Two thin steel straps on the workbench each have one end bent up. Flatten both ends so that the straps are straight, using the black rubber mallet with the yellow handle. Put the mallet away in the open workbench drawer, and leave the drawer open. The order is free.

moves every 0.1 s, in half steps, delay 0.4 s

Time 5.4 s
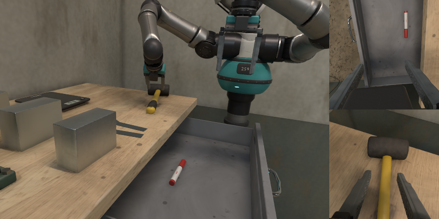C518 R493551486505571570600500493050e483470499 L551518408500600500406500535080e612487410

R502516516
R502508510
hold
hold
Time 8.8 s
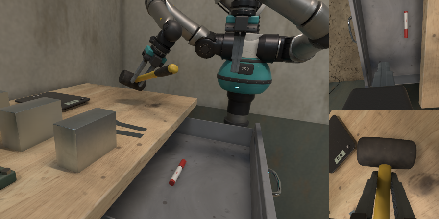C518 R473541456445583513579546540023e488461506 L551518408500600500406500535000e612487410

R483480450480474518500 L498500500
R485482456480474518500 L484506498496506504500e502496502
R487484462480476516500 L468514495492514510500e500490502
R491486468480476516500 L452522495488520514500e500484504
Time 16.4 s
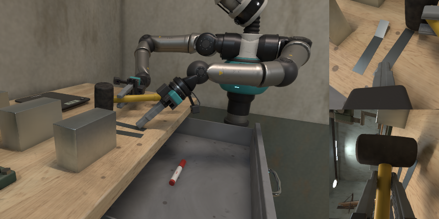C518 R466541413480508402491599510023e478504529 L482560401428568484478500598000e592518421

L508530498
L506518498
R496498496 L506502498
R494496482 L502478498
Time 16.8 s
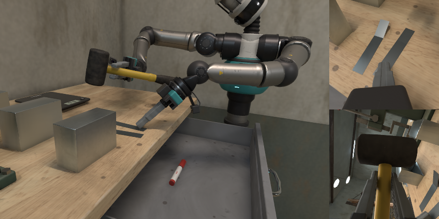C518 R463525412481496402482598499023e479494530 L482560401428568484478500598000e592518421

R495494464500498502500 L502452494500498498500
R493492448500496502500 L506438476498496506500
R489490440 L513440458498494510500
R489492444498498502500 L515450454498494510500
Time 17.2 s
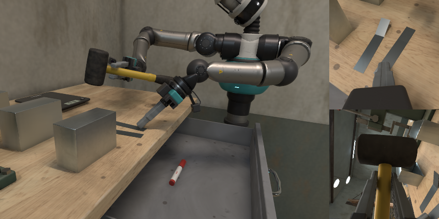C518 R463525411481496402481598500023e479495530 L483560400431570484477500597000e592517421

R495492456498498502500 L513462462498494508500
R498494476500498500500 L508482478
L502494492500500502500
hold
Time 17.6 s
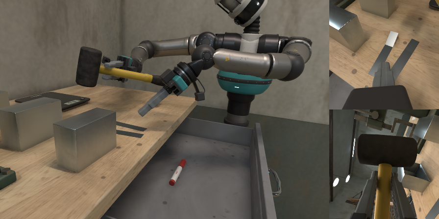C518 R461523399483496402481598499023e478510526 L485547394428567481474500597000e594513418

L500500502
hold
hold
R502496502
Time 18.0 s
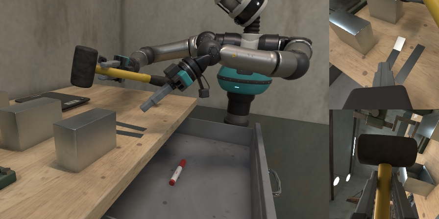C518 R460523395484496401481598499023e478517521 L486544390426565479473500596000e596511416

R504496502
hold
hold
R500498500
hold
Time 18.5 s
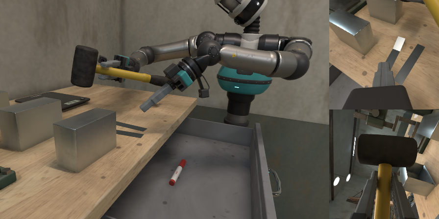C518 R460522395484496401481598499023e478517521 L486544390426565479473500596000e596511416

R502498500498502502500 L498510498e498496500
R504500502498506502500 L490530496
R502500502500508500500 L484546496
R502500504500508500500 L482562498
R502500502500508500500 L486560496
L492550498
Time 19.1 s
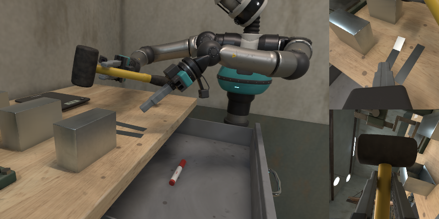C518 R461522395484495401480598498023e478517521 L486545390427565479473500596000e596511416

L498538500
L500530500
L502524500
L504526500
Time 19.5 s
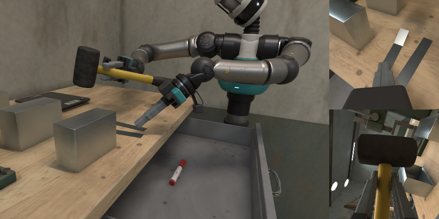C518 R461523396478495403481598500023e478515521 L482557389427565479473500596000e591516421

hold
hold
hold
hold
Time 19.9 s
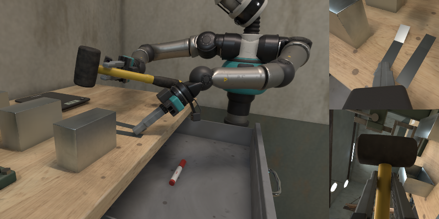C518 R461523396477495403481598500023e478515521 L481560389425563479473500596000e591519422

R498500498
R496500498
hold
R498500498
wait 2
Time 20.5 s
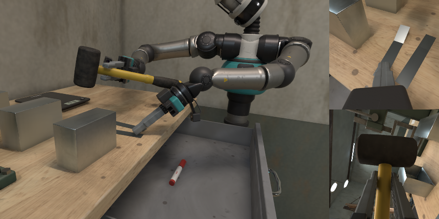C518 R461523396477495403481598500023e478515521 L481560389424562479473500596000e591519422

R526648502528500472500
R548748509549500453500
R516566502512500488500e502508496
R464330495469498531500e494462514 L506526498
R458314493465498533500e494464512
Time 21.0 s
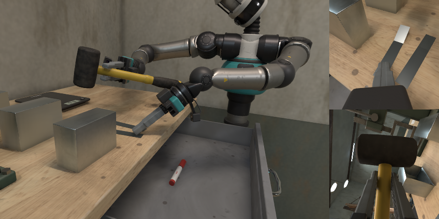C518 R461525396477497403482598501023e478515521 L481560389424562479473500596000e591519422

R492450500492500510500
R528640500524502472500
R546736507545500455500
R510554500510500490500
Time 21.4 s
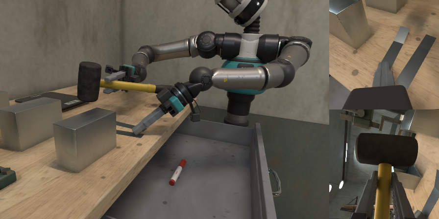C518 R461526396478498403482598502023e478516520 L481560389424562479473500596000e591519422

R462322493467500533500
R458308493465500535500
R488428500
R498494498
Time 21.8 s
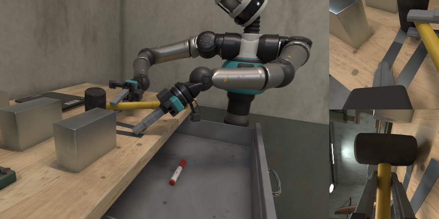C518 R467549396478515404497599516024e479520519 L481560389425562479473500596000e591519422

hold
R498498498500498502500
R496504494506492502500
R500534492514486496500
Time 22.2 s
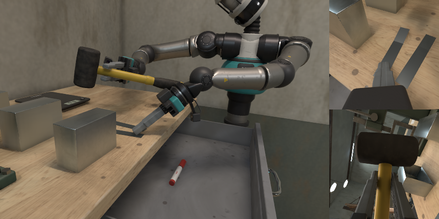C518 R461523396477496403481598500023e478516521 L481560389424562479473500596000e591519422

R522648500529490470500e502518492
R542726511537498453500
R510550502506500490500
R466328489473500538500
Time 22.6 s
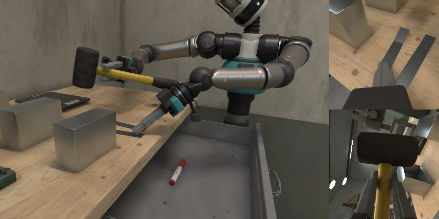C518 R461524395481499402480598503023e478515521 L481560389424562479473500596000e591519422

R460318491475500538500
R492452500494500510500
R526634504518500472500
R542722509535500453500
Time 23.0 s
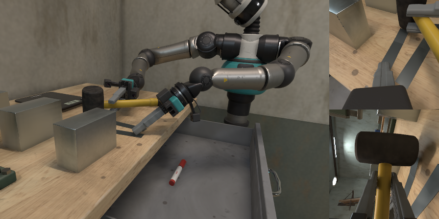C518 R464541395485511402492599512023e479520519 L481560389424562479473500596000e591519422

R510550500508500490500
R464322489473500538500
R460314491471500538500
R486426498488500516500
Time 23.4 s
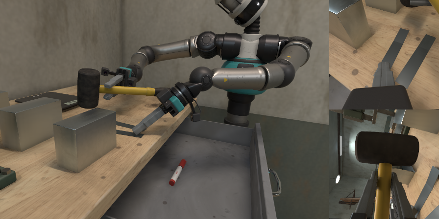C518 R465545396486514402494599515023e478517520 L481560389424562479473500596000e591519422

hold
hold
L506508498
L506488498
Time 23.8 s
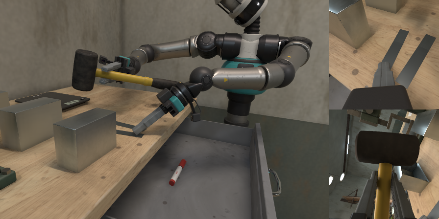C518 R461525395484502401480598505023e478515521 L481560389424562479473500596000e591519422

L516460494
R504496500502500502500 L534434491
R518502498506498508500 L564440479e571472453
R534512495514494512500 L586454471
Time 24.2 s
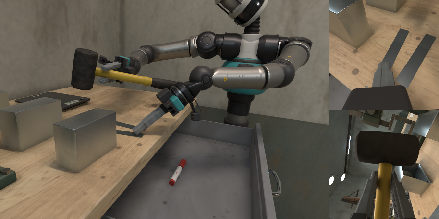C518 R461525395484500401480598504023e478516520 L482560389426564479473500596000e591519422

R552520493520490516500 L597462470
R560524495524488522500 L599460470
R564526495526488524500 L597462472
R564524495526488522500 L597462470500500500500
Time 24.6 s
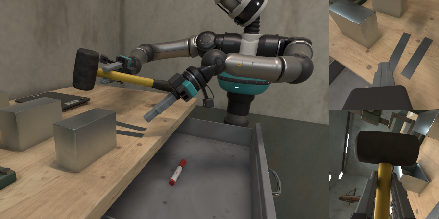C518 R463526394485503401477597507023e478514520 L491549386426564479472500596000e599514415

R568524495528488522500 L597462470e588482488
R568522493526486524500 L595462470e584478493
R568524493526486524500 L597460468
R564524495526488524500 L597462470
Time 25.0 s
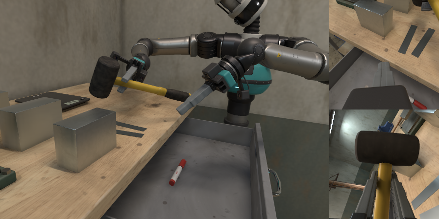C518 R476532393492520402461589521023e477508519 L513540379426564479472500596000e620512408

R566524495526486524500 L595462470
R564522495526486522500 L593464472
R564524495526486522500 L580468475
R564522497526488522500 L560476481
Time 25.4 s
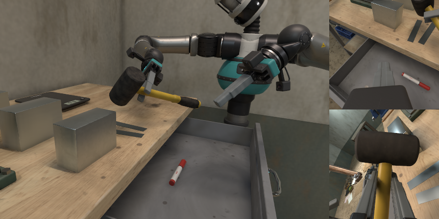C518 R491538392496538408444575533023e476505514 L534532372426564478472500596000e639508406

R564524497526488522500 L532486489
R562524495526488522500
R562524497526488522500
R562522497526488522500
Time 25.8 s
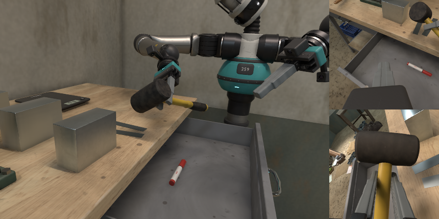C518 R505543391497555416428557540023e476504503 L552524366426564479472500596000e653506409

R562520497526486524500
R562524497526486524500
R560534497524488522500
R560548497524490520500
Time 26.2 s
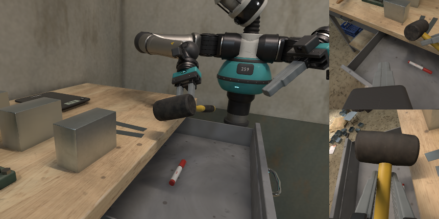C518 R519549391493570429416535542023e479502488 L555523365426564479472500596000e656505409

R550566497520492516500
R538580497514492512500
R522586496e531538469
R514586498502498502500e520540482
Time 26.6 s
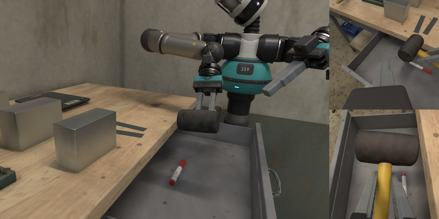C518 R532556390486581442408511538023e487499470 L555523365426564479472500596000e656505409

R508584498e518546488
R506582498e516544492
R504578498
R504568498498500500500
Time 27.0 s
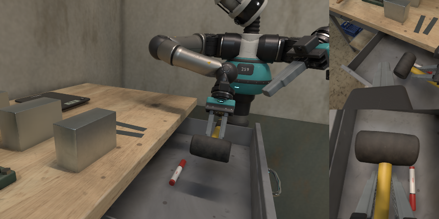C518 R539574389482584449406500534023e496505459 L555523365426564479472500596000e656506409

R502552500
R502534502
R500522500
R500516500
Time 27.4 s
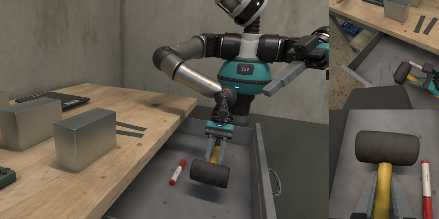C518 R541593389482585450406500534023e500515457 L555523365426564479472500596000e656506409

R500508502
hold
hold
R500504498498500502522
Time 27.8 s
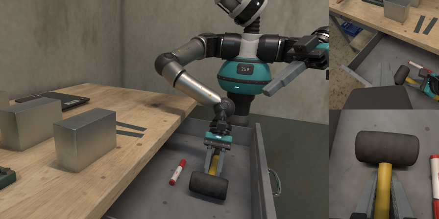C518 R541600389482585450406501534023e502521457 L555523365426564479472500596000e656506409

R498502496
R498500496498500500500
R498496498
R500484500
R500470500
R500448502
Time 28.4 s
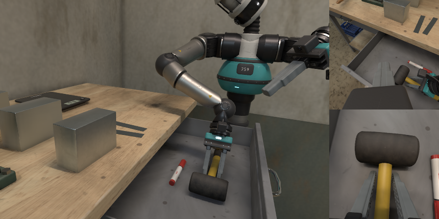C518 R541601388482585450406500534035e503521456 L555523366426564479472500596000e656506409

R500428502
R502412500
R502406500
R500404500
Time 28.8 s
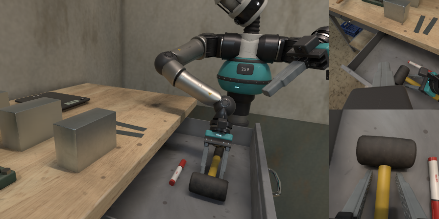C518 R541597388482584449406500534045e502519456 L555523365426564479472500596000e656506409

R500402502
R500402502
R500404500e498442504
R502422500 Le502494500
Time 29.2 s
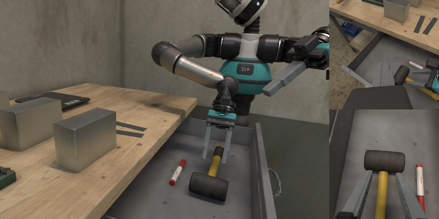C518 R541579388482584449406500534045e499509457 L555523365426564479472500596000e656506409

R500438500
R500464500
hold
hold
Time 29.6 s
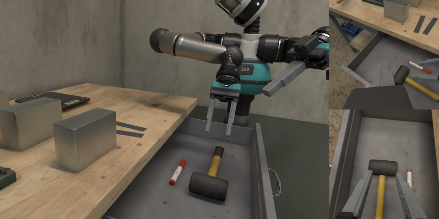C518 R541558388482584449406500534045e497497458 L555523365426564479472500596000e656506409

hold
hold
hold
hold
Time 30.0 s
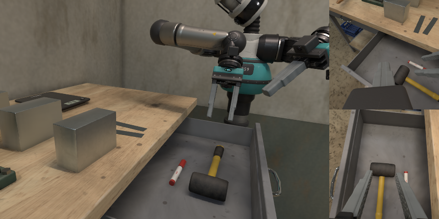C518 R541549389481584450406500534045e497492459 L555523365426564479472500596000e656505409

hold
hold
hold
hold
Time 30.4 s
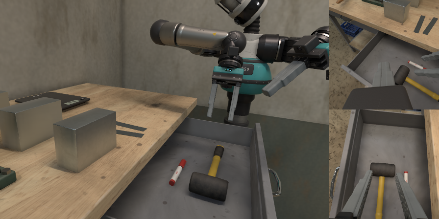C518 R541549388481584450406500534045e497492459 L555523365426564479472500596000e656505409

hold
hold
hold
hold
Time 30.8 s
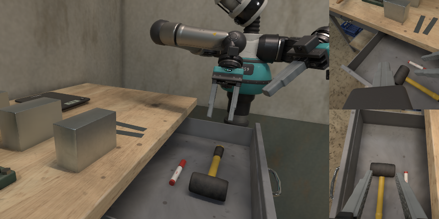C518 R541549388481584450406500534045e497492459 L555523365426564479472500596000e656505409

done
